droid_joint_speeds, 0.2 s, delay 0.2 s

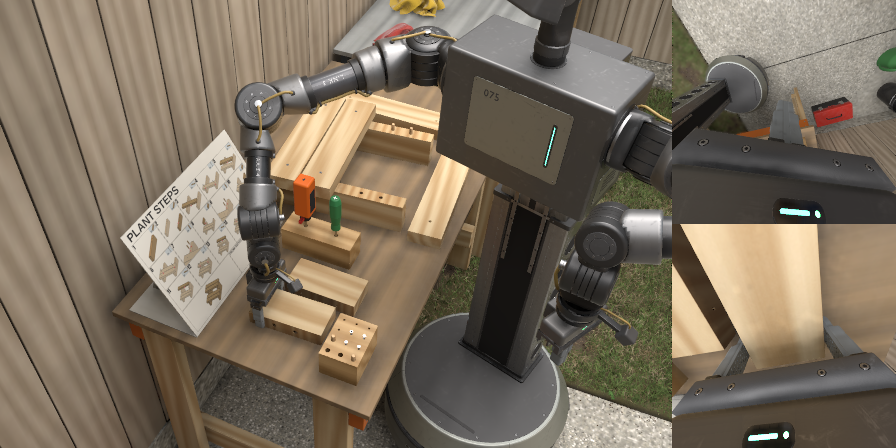R joints 82 36 -127 84 -48 -2 -149, 513 -347 19, 0 0 -100, 95 31 0, 91. L joints 121 44 -118 129 -71 13 69, 425 292 314, 1 -1 -100, 97 -23 1, 0. Torso joints 800. Base. Camera 1225 467 1338, -54 -46 -70, -65 76 0

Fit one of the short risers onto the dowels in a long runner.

[0.18, 0.08, 0.03, 0.23, -0.14, -0.01, 0.09, 0.34, 0.00, -0.06, 0.09, -0.09, 0.08, 0.06, -0.15, 0.64, 0.001, 0.000, 0.000, 0.00]
